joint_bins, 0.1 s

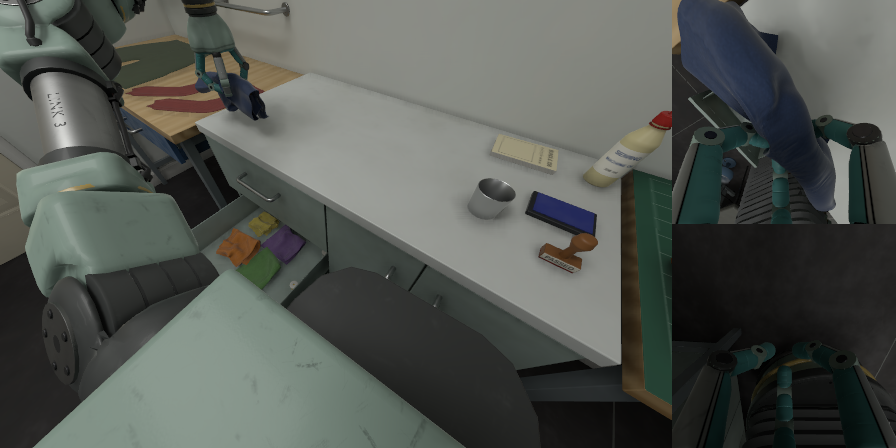R joints -19 73 -49 114 -164 53 72, 132 -418 -20, 0 0 -100, -87 50 0, 24, tips 0 -20 147, 18 10 146, -17 10 147. L joints -41 118 46 57 -119 128 -61, 441 613 520, 0 -1 -100, 100 -6 0, 24, tips 0 25 135, 13 -13 131, -12 -12 131. Torso joints 134. Base. Head 34 52. Camera 85 43 762, 51 35 -79, 57 -82 0

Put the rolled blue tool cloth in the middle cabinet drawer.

128 128 128 128 128 128 128 43 128 128 128 128 128 128 128 128 128 128 128 128 128 128 128 128 17 128 128 128 128 128 128 128 128 128 128 128 128 128 128 128
